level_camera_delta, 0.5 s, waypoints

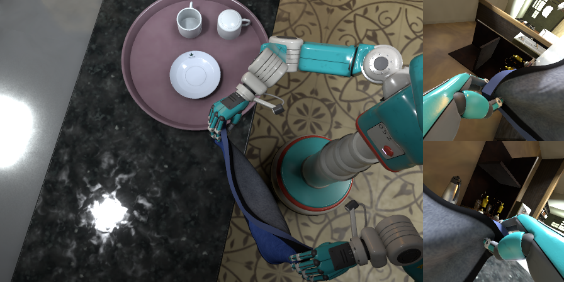R 19 767 171, -22 69 -69, -81 -53 -27, 1, tips 10 28 80, 14 39 83, 3 39 83, -8 33 80, -18 35 72. L 143 683 -59, -64 75 -19, 72 66 19, 1, tips 9 -29 80, 14 -40 83, 2 -40 83, -8 -33 80, -19 -35 72. Camera 1995, 0 98 21, 100 0 0

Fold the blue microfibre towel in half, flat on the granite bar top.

R430442524509518524499t501509496i500491497m500496498r500500500l500501500 L446488515498505513499t502491496i499509497m501506497r500500500l500499500
